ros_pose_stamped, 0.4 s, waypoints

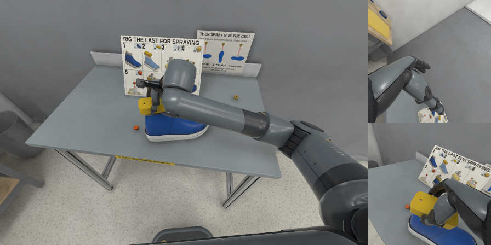R 542 82 196, -4 37 -93, 99 13 0, 53, tips 17 13 123, 27 83 125, 6 82 124, -14 43 56. L 269 539 468, 86 -50 13, -52 -85 13, 96, tips 17 13 122, 29 -106 123, 6 -107 125, -18 -107 121. Base. Head -4 51. Camera 126 -5 593, 63 -4 -78, -7 -100 0
right_pose: {position: {x: 0.5421, y: 0.0822, z: 0.1956}, orientation: {x: -0.648, y: -0.738, z: -0.127, w: 0.141}}
right_gripper: {position: 0.0526}
right_thumb: {thumb_x: 0.0169, thumb_y: 0.0135, thumb_z: 0.1235}
right_index: {index_x: 0.0268, index_y: 0.0826, index_z: 0.1249}
right_middle: {middle_x: 0.0056, middle_y: 0.0825, middle_z: 0.1245}
right_ring: {ring_x: -0.0135, ring_y: 0.0427, ring_z: 0.0565}
left_pose: {position: {x: 0.2692, y: 0.5392, z: 0.4679}, orientation: {x: 0.648, y: -0.131, z: 0.709, w: 0.244}}
left_gripper: {position: 0.0960}
left_thumb: {thumb_x: 0.0168, thumb_y: 0.0126, thumb_z: 0.1220}
left_index: {index_x: 0.0291, index_y: -0.1060, index_z: 0.1235}
left_middle: {middle_x: 0.0056, middle_y: -0.1069, middle_z: 0.1246}
left_ring: {ring_x: -0.0180, ring_y: -0.1070, ring_z: 0.1210}
base: {forward: 0.0000, left: 0.0000, turn_left: 0.000}
head: {pan: -0.071, tilt: 0.891}

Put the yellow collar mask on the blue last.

right_pose: {position: {x: 0.5437, y: 0.0809, z: 0.1945}, orientation: {x: -0.649, y: -0.738, z: -0.123, w: 0.138}}
right_gripper: {position: 0.0380}
right_thumb: {thumb_x: 0.0178, thumb_y: 0.0330, thumb_z: 0.1203}
right_index: {index_x: 0.0259, index_y: 0.0732, index_z: 0.1244}
right_middle: {middle_x: 0.0056, middle_y: 0.0710, middle_z: 0.1224}
right_ring: {ring_x: -0.0134, ring_y: 0.0424, ring_z: 0.0568}
left_pose: {position: {x: 0.2688, y: 0.5390, z: 0.4682}, orientation: {x: 0.648, y: -0.131, z: 0.709, w: 0.244}}
head: {pan: -0.069, tilt: 0.890}
